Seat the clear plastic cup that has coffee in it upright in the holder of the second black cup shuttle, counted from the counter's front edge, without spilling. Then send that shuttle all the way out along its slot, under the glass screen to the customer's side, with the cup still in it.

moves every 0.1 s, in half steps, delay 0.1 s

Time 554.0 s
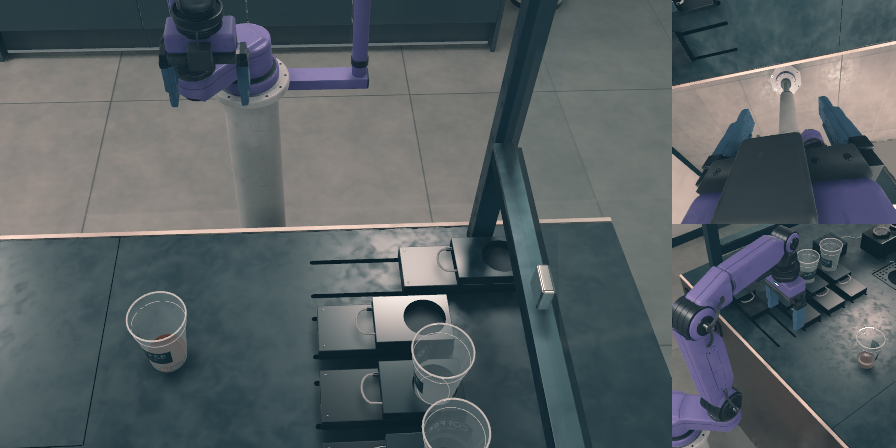C550 R451683466500600500400500495094e432632530

hold
R498506493497502501500
R497516480496506501500
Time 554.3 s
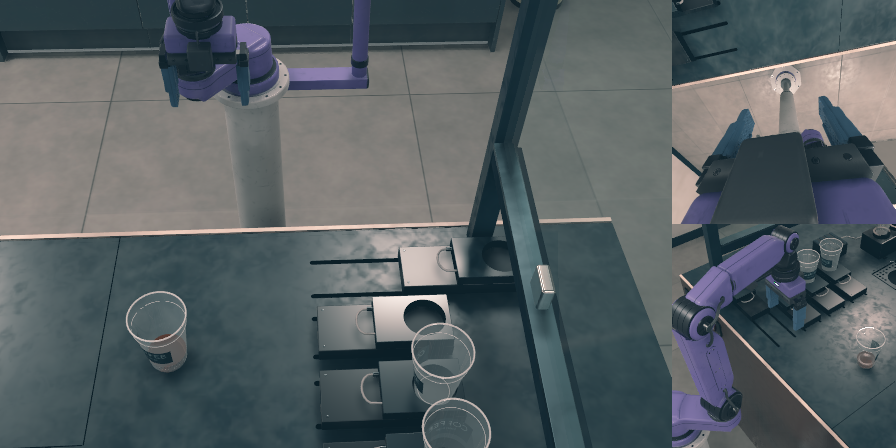C550 R451683466500600500400500496094e432632530

R493532459490512503500
R489548441483518505500
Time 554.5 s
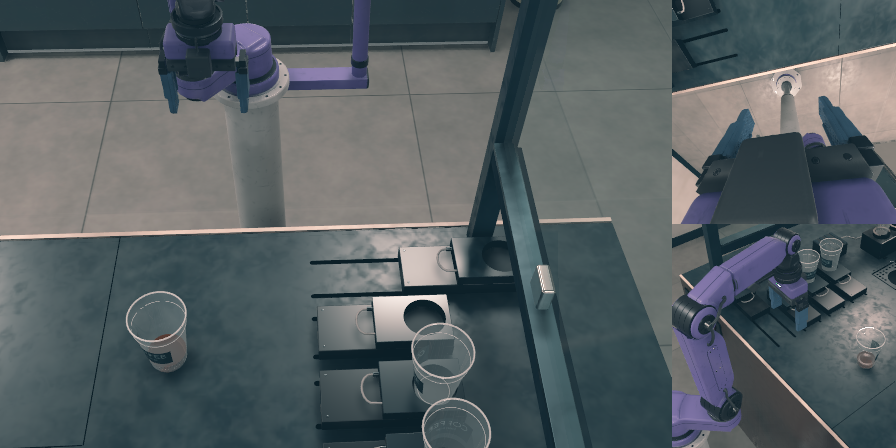C550 R450686462499600497400499499094e432632529

R486558427480522503500
R484562420477522504500
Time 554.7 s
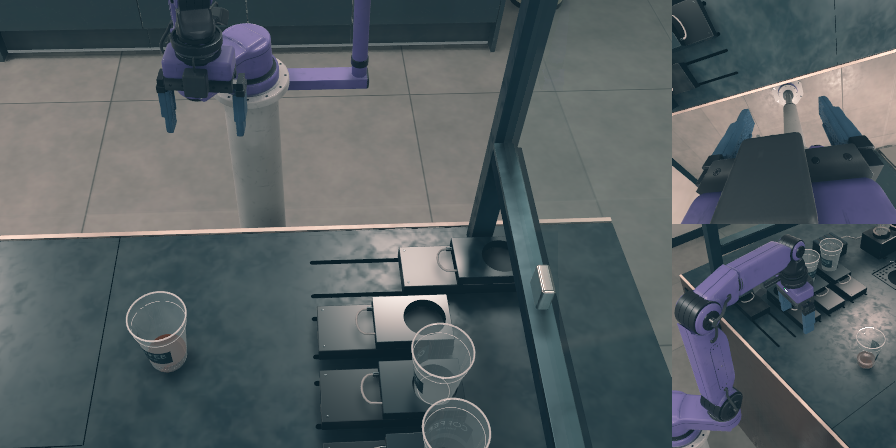C550 R449692455497600491400498506094e433632527

R483564417477524504500
R484566415477524504500
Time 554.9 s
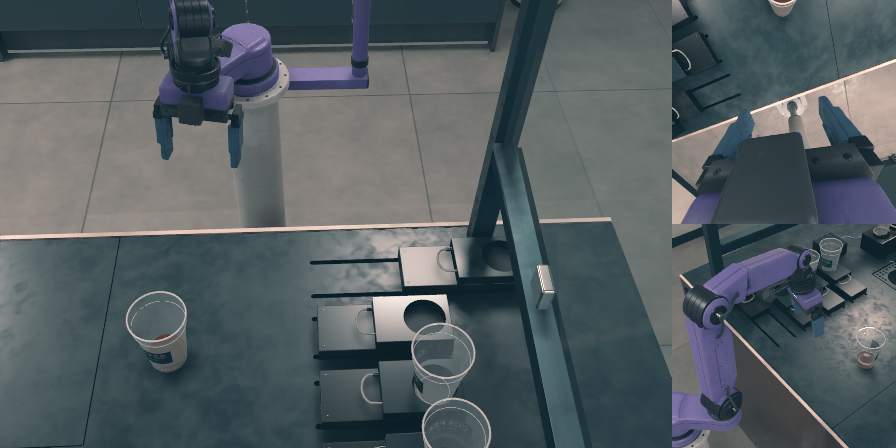C550 R447699446494598483401497515094e434632522

R484566415476524506500
R484564415476526506500
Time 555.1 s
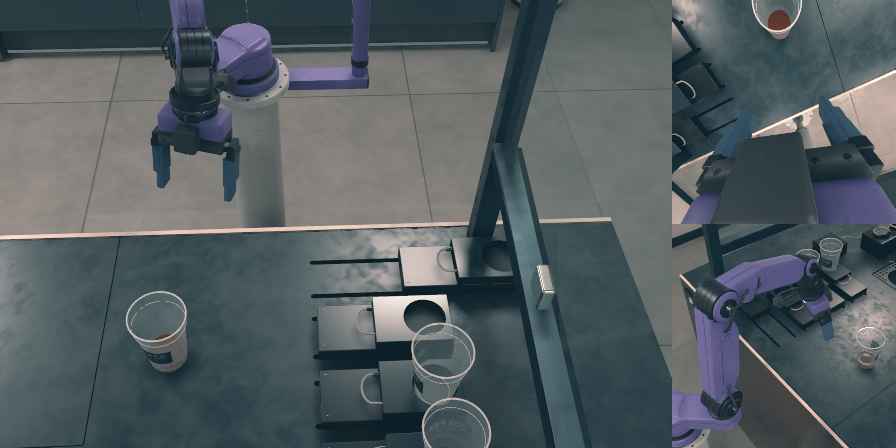C550 R445706437491597476403497525094e436632516

R484562420477524504500
R485558424477522504500
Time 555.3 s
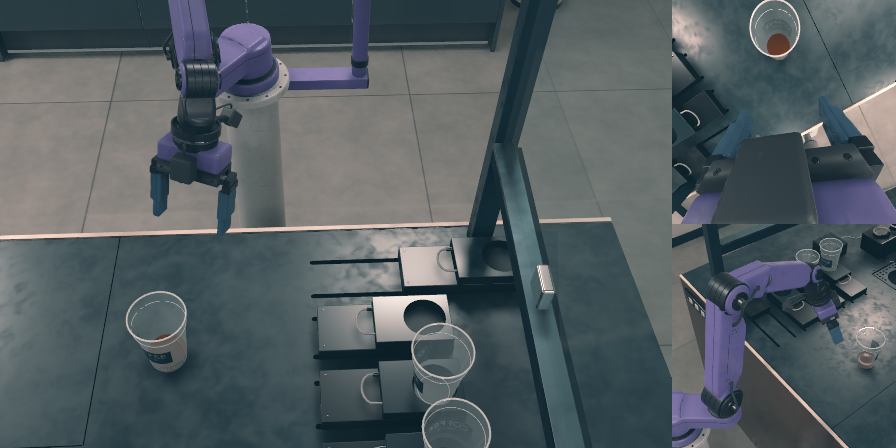C550 R444713428486594469406497535094e438634508

R488548438482518504500
R492532457487512502500
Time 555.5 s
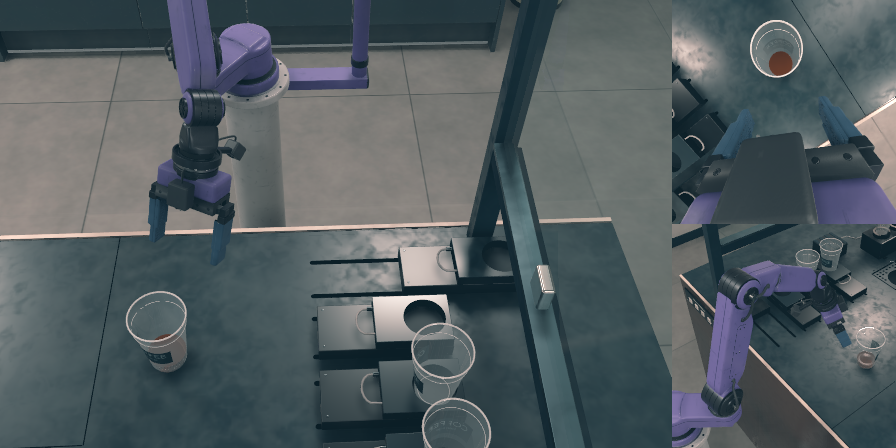C550 R442720420481591463409499542094e440635501

R496516475491506501500
R497506490
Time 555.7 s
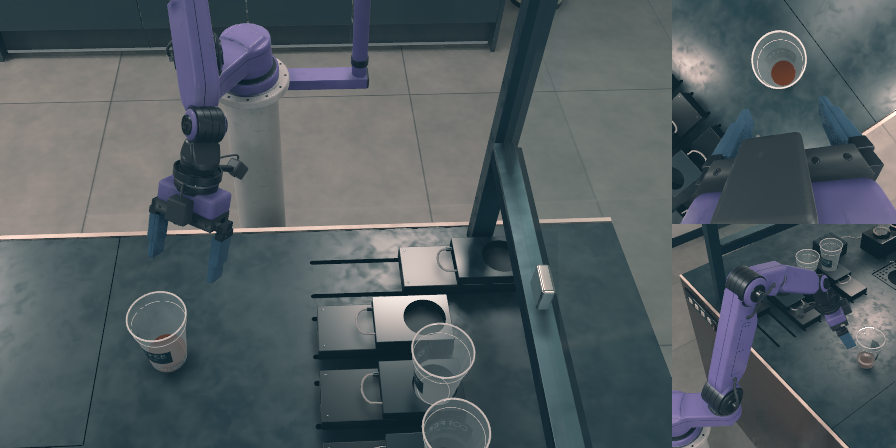C550 R441723416480589460411500545094e442637496

hold
hold
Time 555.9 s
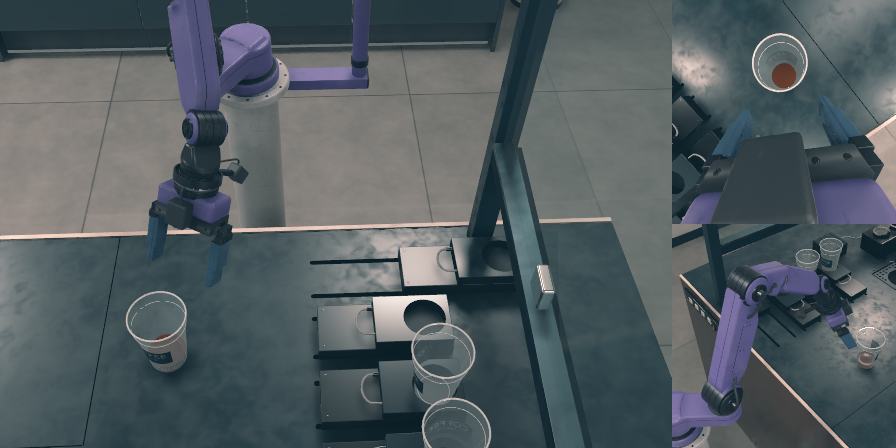C550 R441723415479589460411500546094e442637495

R493512489
R487530478
R479548465
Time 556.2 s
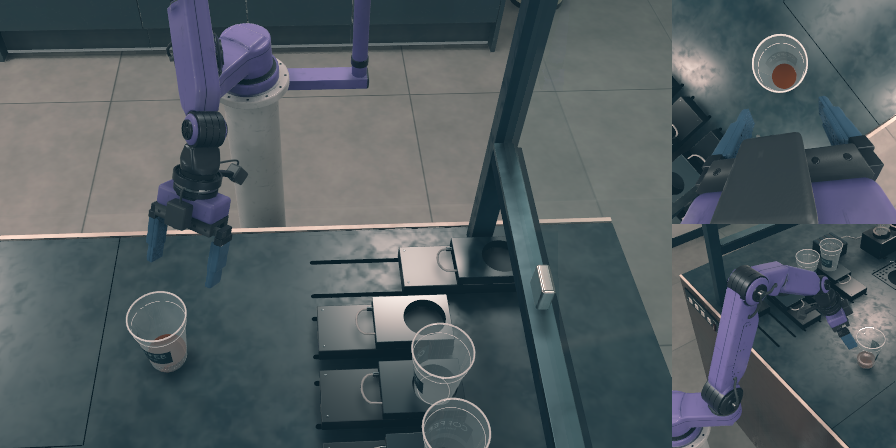C550 R441724414479589459411500546094e442638494

R474562454
R474566454
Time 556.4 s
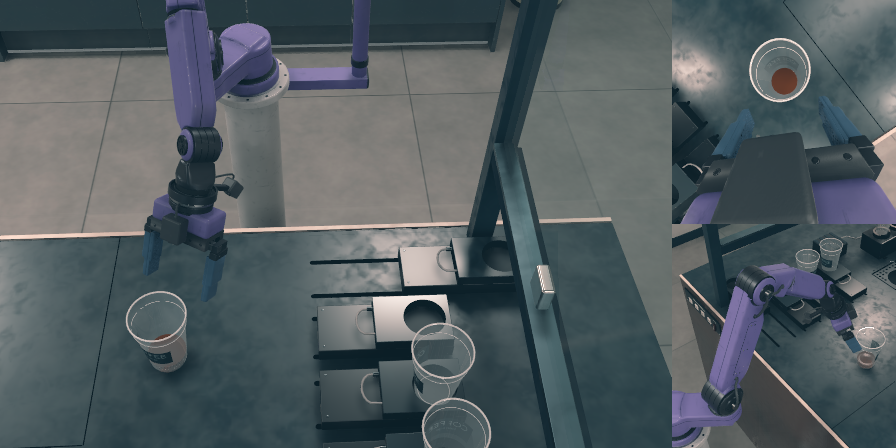C550 R438729411479589460411500546094e442640489

R476562460
R482552468
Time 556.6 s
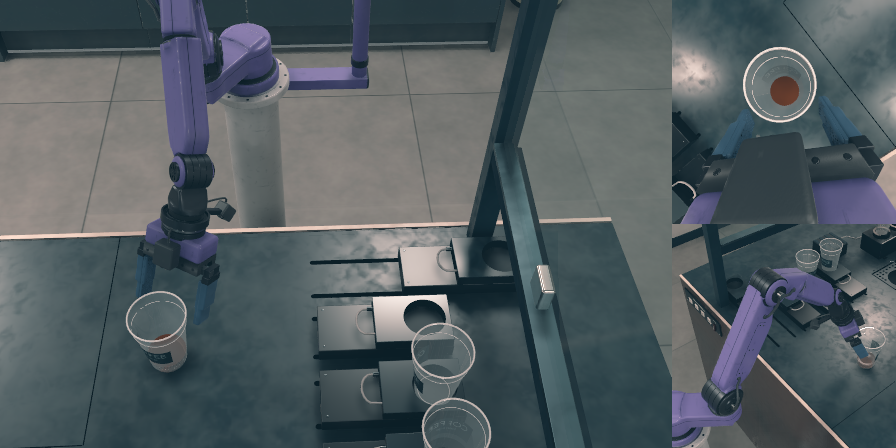C550 R435737405479589460411500546094e441645482

R487538478e491530471
R496518488
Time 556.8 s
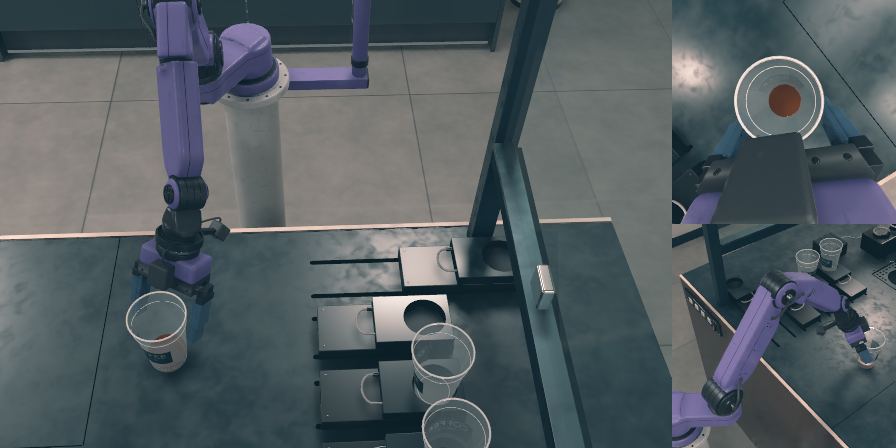C550 R433743402479589460411500546094e440649476

R499504496
R500500500500500500500
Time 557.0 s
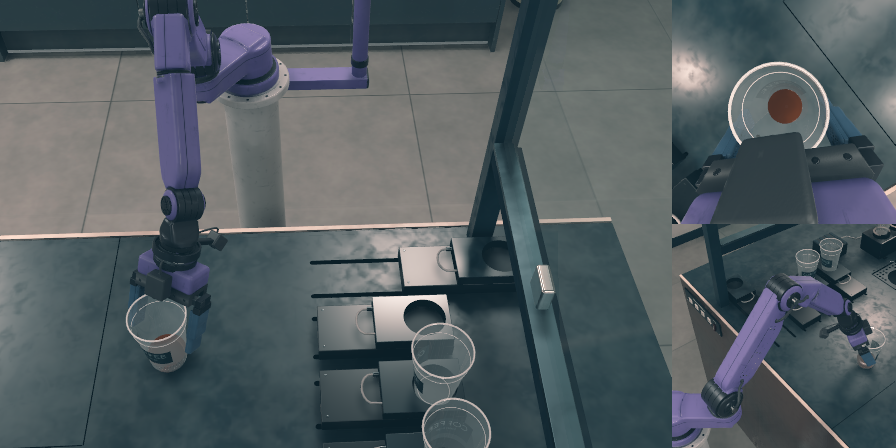C550 R432745400479589460411500546094e440651475

R500500500
R500500500500500500480
hold
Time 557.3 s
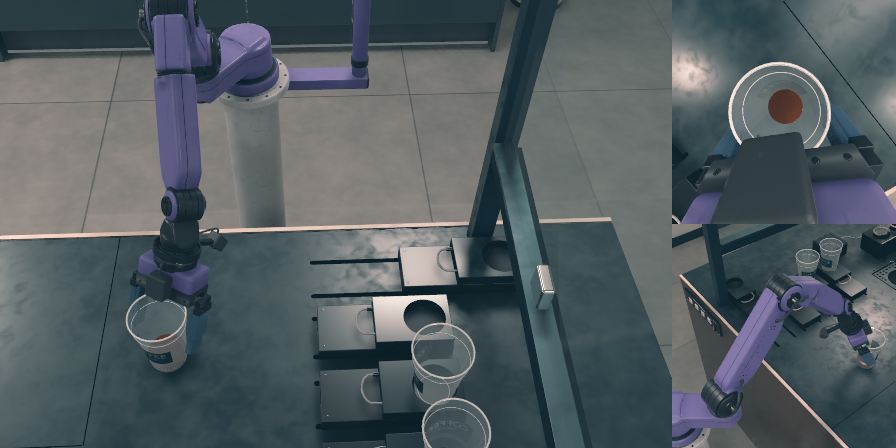C550 R433745400479589460411500546094e440651475

hold
hold
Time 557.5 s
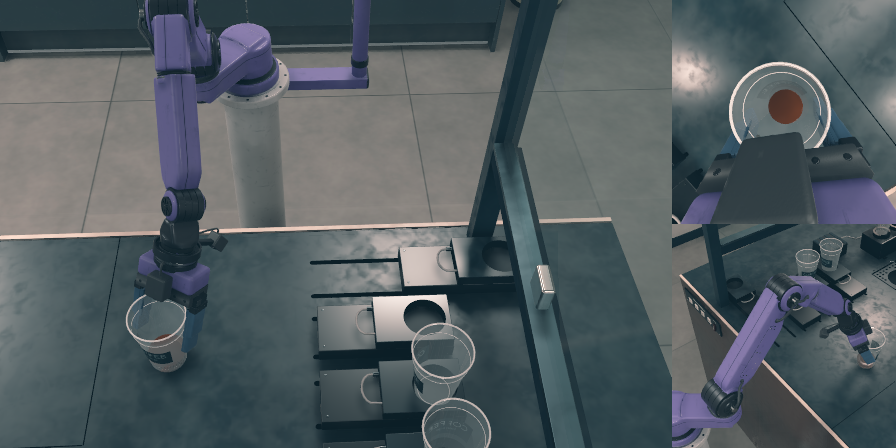C550 R432745400479589460411500546078e440651475

R500498500
R500488500500500500496
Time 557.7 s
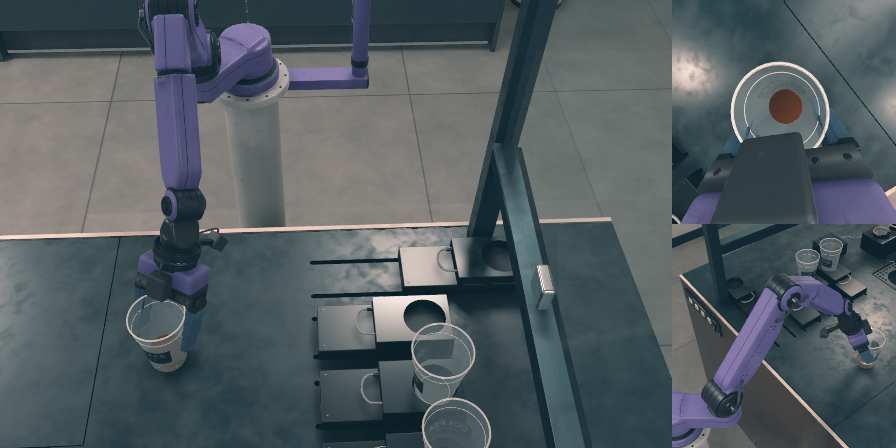C550 R432745400479589460411500546077e440651475

R502472501
R504452499
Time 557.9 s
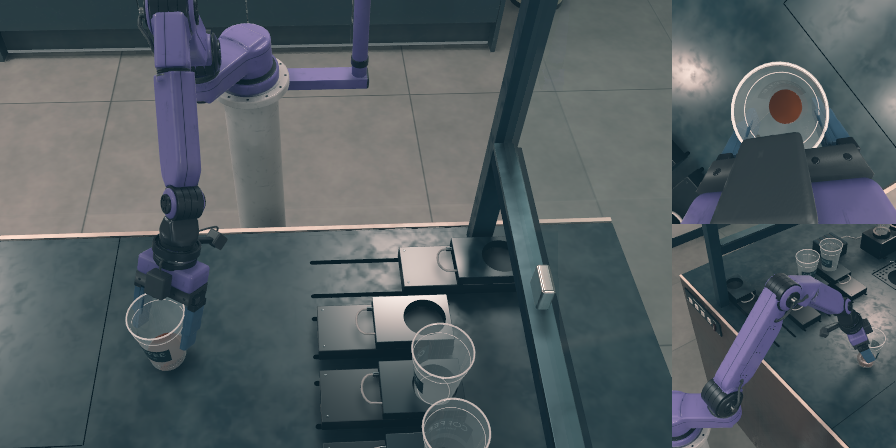C550 R432743400479589460411500546076e440650475

R511436500500498500500
R533432503500492500500
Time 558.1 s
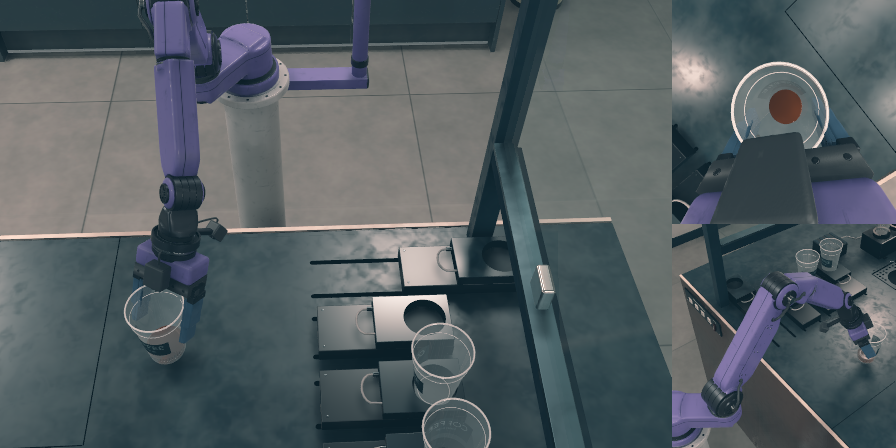C550 R433737400479589459411500546076e440648477

R557436506500486500500
R582454508500482500500
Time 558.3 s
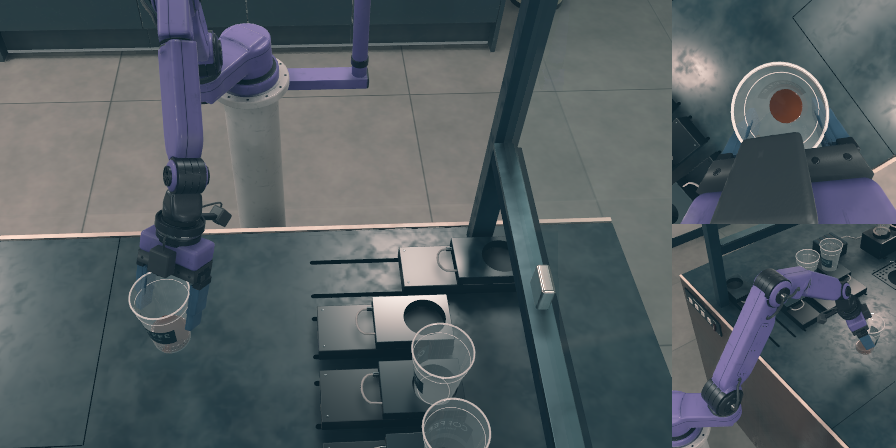C550 R438730401481589459409500542076e441645481

R597476509500478500500
R605490510500476500500
